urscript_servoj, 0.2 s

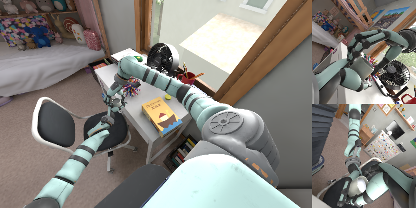R joints 49 44 -28 89 115 -97 -18, 514 -170 862, -3 0 -100, 10 99 0, 60, tips 13 3 105, 18 76 105, 3 75 105. L joints 47 1 -53 56 5 16 112, 508 -210 832, -11 -99 6, -99 11 5, 0, tips 14 -30 105, 19 -40 95, 5 -30 86. Torso joints 219. Camera 133 -54 1335, 41 -46 -79, -65 -75 10
servoj([0.8471, 0.7670, -0.4871, 1.5578, 2.0057, -1.6997, -0.3170]) # right
rq_move(64) # right
set_thumb([0.013, 0.003, 0.105]) # right
set_index([0.018, 0.076, 0.105]) # right
set_middle([0.003, 0.075, 0.105]) # right
servoj([0.8150, 0.0097, -0.9211, 0.9696, 0.0826, 0.2861, 1.9476]) # left
rq_move(255) # left
set_thumb([0.014, -0.030, 0.105]) # left
set_index([0.019, -0.040, 0.095]) # left
set_middle([0.005, -0.030, 0.086]) # left
set_torso([0.219])

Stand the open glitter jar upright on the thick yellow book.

servoj([0.8508, 0.7674, -0.4866, 1.5501, 2.0189, -1.7037, -0.3170]) # right
rq_move(76) # right
set_thumb([0.013, 0.006, 0.105]) # right
set_index([0.018, 0.073, 0.105]) # right
set_middle([0.003, 0.072, 0.105]) # right
servoj([0.8154, 0.0094, -0.9213, 0.9695, 0.0827, 0.2853, 1.9476]) # left
rq_move(254) # left
set_thumb([0.016, -0.052, 0.098]) # left
set_index([0.016, -0.033, 0.091]) # left
set_middle([0.006, -0.023, 0.080]) # left
